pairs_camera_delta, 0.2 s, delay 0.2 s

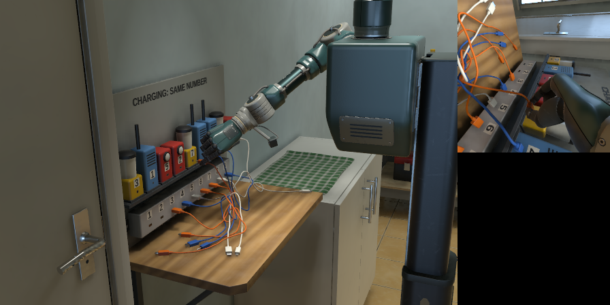R -70 24 1454, -66 56 50, -40 30 -87, 0, tips 16 36 124, 16 58 126, 7 45 62, -10 44 56, -22 42 51. Base. Camera 625, -3 -96 -29

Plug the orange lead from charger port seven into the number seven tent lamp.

position x=-4 y=+0 z=+2 rotation rx=-0.9 ry=+0.7 rz=-2.1 grip=+1 thumb thumb_x=+2 thumb_y=+11 thumb_z=-4 index index_x=+2 index_y=-12 index_z=-4 middle middle_x=+0 middle_y=+0 middle_z=+1 ring ring_x=+0 ring_y=+0 ring_z=+0 little little_x=+1 little_y=+0 little_z=+0 | base forward=+0 left=+0 turn_left=+0.0
